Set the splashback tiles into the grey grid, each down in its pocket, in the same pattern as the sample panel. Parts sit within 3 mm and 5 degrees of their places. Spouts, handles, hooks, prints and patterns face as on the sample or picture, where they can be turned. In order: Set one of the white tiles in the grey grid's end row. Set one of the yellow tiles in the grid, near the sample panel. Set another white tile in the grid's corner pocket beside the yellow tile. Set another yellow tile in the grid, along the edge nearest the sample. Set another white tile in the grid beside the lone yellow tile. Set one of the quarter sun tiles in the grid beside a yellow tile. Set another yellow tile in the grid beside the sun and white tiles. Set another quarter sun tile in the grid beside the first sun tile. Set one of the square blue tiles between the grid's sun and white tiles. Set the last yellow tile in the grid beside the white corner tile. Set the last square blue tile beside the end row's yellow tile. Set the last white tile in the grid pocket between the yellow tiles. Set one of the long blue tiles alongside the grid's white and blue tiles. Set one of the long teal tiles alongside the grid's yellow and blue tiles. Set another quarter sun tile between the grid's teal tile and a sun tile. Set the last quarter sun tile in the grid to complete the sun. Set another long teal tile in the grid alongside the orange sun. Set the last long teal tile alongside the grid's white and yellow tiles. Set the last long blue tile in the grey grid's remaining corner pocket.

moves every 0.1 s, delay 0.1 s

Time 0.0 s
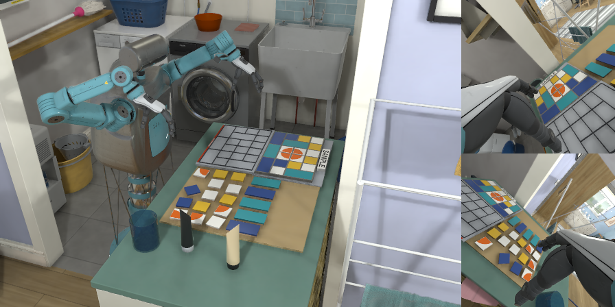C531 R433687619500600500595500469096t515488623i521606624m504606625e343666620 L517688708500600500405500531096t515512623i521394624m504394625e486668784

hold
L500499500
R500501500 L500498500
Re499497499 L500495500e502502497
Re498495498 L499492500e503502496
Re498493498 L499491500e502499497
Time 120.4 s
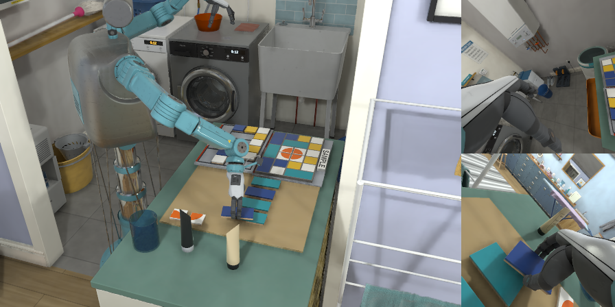C531 R504746575500600497491497400049t515515624i521578625m504579625e448657594 L491638783500600500410500457096t515512623i521394624m504394625e420633805

R481500567498478500500
R481501567498478500500
R481501566498478500500
R481501566498478500500
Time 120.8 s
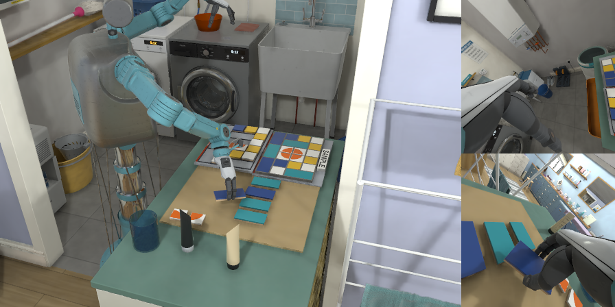C531 R496745602502600492523492403049t515515624i521578625m504579625e445655593 L491639783500600500410500457096t515512623i521394624m504394625e420633805

R481500566498478500500
R481500566498478500500e521517516
R481500565498478500500e525520522
R482500565498478499500
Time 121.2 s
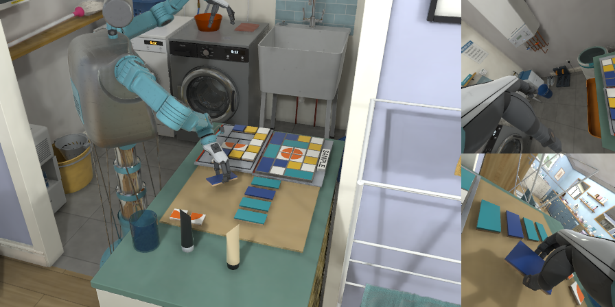C531 R489745630505599490552489415049t515515624i521578625m504579625e452661597 L491638783500600500410500457096t515512623i521394624m504394625e420633805

R481501565498478499500
R480500565499478499500
R480500564499478499500e525528542
R481500563498478498500e524527547
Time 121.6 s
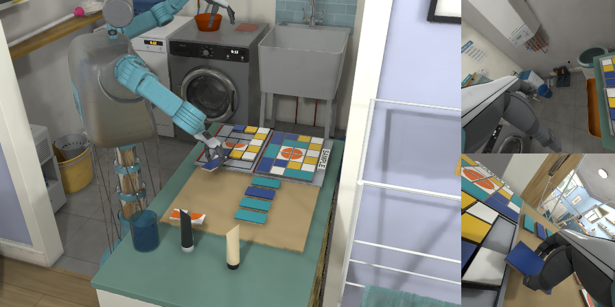C531 R483745653510599489573486433049t515515624i521578625m504579625e463672610 L491639783500600500410500457096t515512623i521394624m504394625e420633805

R483500558498479498500e522521549
R485500551499481499500e523507550
R489500537500484499500e519497541
R493501524500488499500e511497527
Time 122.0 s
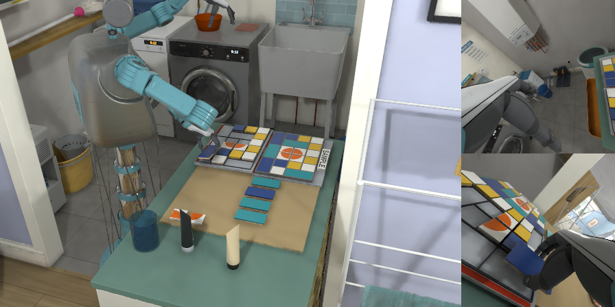C531 R476745680516598491590482461049t515515624i521578625m504579625e473681630 L491639783500600500410500457096t515512623i521394624m504394625e420633805

R496504511e504501513
R499505503500498500500
R500505500
R500504500
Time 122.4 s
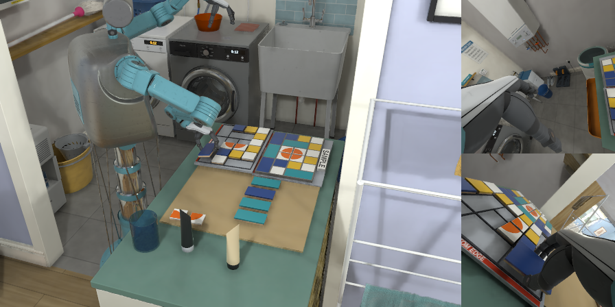C531 R475747684518598492593481469049t515515624i521578625m504579625e476680637 L491639783500600500410500457096t515512623i521394624m504394625e420633805

hold
hold
hold
R501503498501501501500
R501507497
